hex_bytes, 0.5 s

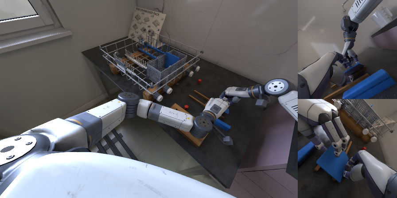R 439 491 353, 0 100 0, -68 0 73, 0, tips 15 36 124, 16 57 125, 6 44 74, -10 40 66, -22 39 59. L 373 457 301, 53 69 49, -51 72 -47, 31, tips 15 -24 124, 24 -70 125, 6 -70 125, -10 -40 66, -22 -39 60. Base. Camera 514, 0 79 62, 100 0 0

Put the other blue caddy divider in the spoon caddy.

800800800800800800FFF800800800800800800800800800800800800800800800800800800800800800D6F8037B4801800870801800870801800800800800800800800800800
